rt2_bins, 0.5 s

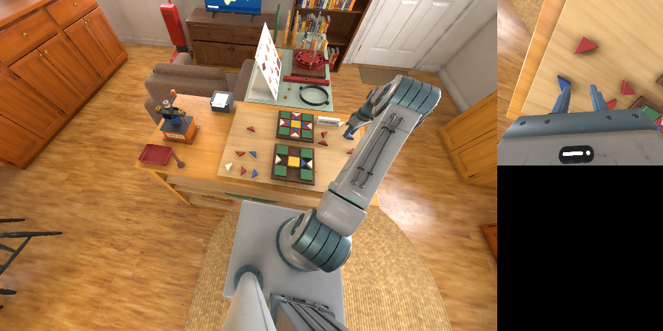R 646 -251 72, -1 2 -100, -60 80 2, 38. Base. Camera -12 162 757, 47 9 -88, 19 -98 0

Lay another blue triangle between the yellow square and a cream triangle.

0 143 112 120 128 129 145 168 128 128 128
